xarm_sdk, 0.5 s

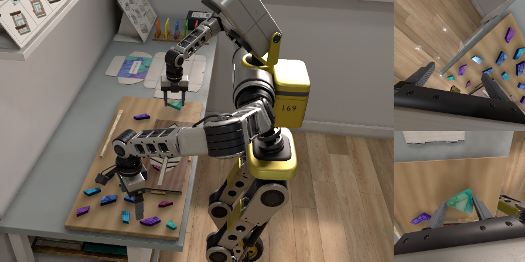R 332 -301 68, 0 0 -100, -99 -13 0, 60. L 386 379 172, 0 1 -100, 50 -87 -1, 110. Base. Camera 180 1257 1097, 3 -80 -60, -100 -6 3
right.set_servo_cartesian([332.1, -300.6, 67.6, 179.9, 0.1, -82.5])
right.set_gripper_position(462)
left.set_servo_cartesian([386.2, 378.7, 171.8, -179.6, 0.0, 30.1])
left.set_gripper_position(850)
base.move(0.0, 0.0, 0.0)

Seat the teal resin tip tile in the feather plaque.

right.set_servo_cartesian([330.1, -202.2, 80.4, 180.0, 0.0, -63.1])
right.set_gripper_position(448)
left.set_servo_cartesian([386.3, 378.8, 171.7, -179.6, 0.0, 30.1])
base.move(-0.1, 0.0, 0.0)
